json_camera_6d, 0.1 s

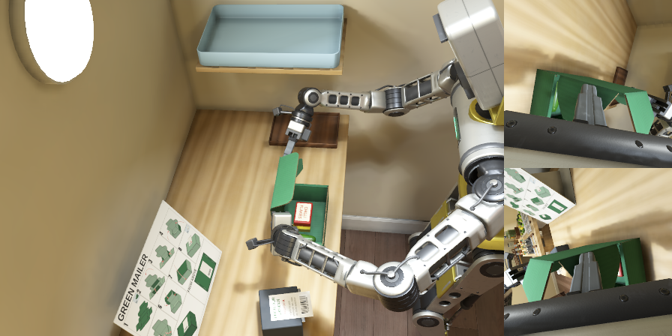R 105 -27 1678, -36 93 8, 18 -1 98, 0. L 65 163 1516, -13 -12 98, 3 -99 -12, 0. Base. Camera 1421, -11 -66 -74
{"right": {"position": [0.105, -0.027, 1.678], "rotation": [-0.916, -0.367, 0.163, 0.181, -0.014, 0.983], "gripper": 0.000}, "left": {"position": [0.065, 0.163, 1.516], "rotation": [-0.991, -0.017, -0.130, 0.033, -0.993, -0.117], "gripper": 0.000}, "base": [0.000, 0.000, 0.000]}

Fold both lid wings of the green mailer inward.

{"right": {"position": [0.105, -0.017, 1.668], "rotation": [-0.917, -0.365, 0.163, 0.179, -0.012, 0.984], "gripper": 0.000}, "left": {"position": [0.069, 0.153, 1.525], "rotation": [-0.991, -0.019, -0.131, 0.034, -0.992, -0.120], "gripper": 0.000}, "base": [0.000, 0.000, 0.000]}
